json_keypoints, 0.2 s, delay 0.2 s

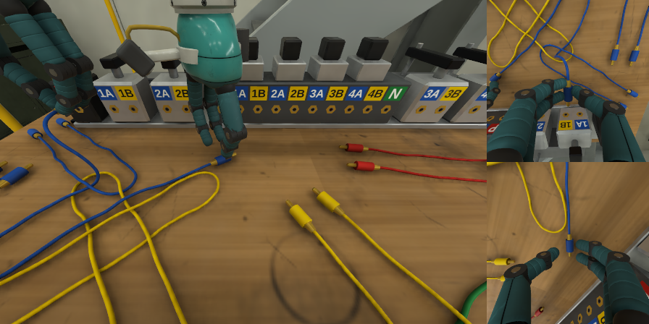R 403 36 48, -1 0 -100, 84 54 -1, 25, tips 0 -22 146, 12 20 147, -12 20 147. L 407 231 111, -1 0 -100, 12 99 0, 6, tips 0 13 144, 12 -9 146, -12 -11 146. Base. Head 0 43. Camera 191 0 203, 73 0 -68, 0 -100 0
{"right": {"points": [404.4, 35.9, 168.3, 384.2, 23.6, 48.5, 422.1, 47.9, 48.1], "thumb": [0.0, -21.9, 145.5], "index": [11.5, 20.1, 146.8], "middle": [-11.5, 20.1, 146.8]}, "left": {"points": [408.0, 230.5, 230.6, 408.2, 243.6, 110.6, 405.1, 217.5, 110.6], "thumb": [0.0, 13.0, 144.5], "index": [11.5, -9.3, 145.8], "middle": [-11.5, -11.4, 146.0]}, "base": [0.0, 0.0, 0.000], "head": [0.001, 0.751]}

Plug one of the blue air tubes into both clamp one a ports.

{"right": {"points": [406.6, 39.7, 147.6, 385.9, 27.4, 27.8, 424.6, 51.8, 27.4], "thumb": [0.0, -21.9, 145.6], "index": [11.5, 20.4, 146.9], "middle": [-11.5, 20.4, 146.9]}, "left": {"points": [408.2, 230.2, 230.4, 408.0, 240.3, 110.4, 405.6, 220.5, 110.4], "thumb": [0.0, -14.1, 129.1], "index": [11.5, 10.9, 135.3], "middle": [-11.5, 10.0, 135.3]}, "base": [0.1, 0.0, 0.000], "head": [0.002, 0.750]}
